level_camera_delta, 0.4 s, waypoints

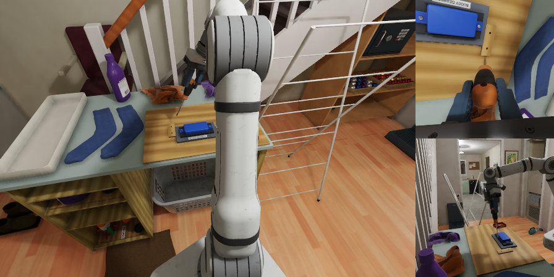R -65 355 658, -43 90 -7, -80 -42 -44, 27. Camera 567, 0 70 71, 100 0 0

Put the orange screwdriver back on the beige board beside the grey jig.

R508517516469553508497
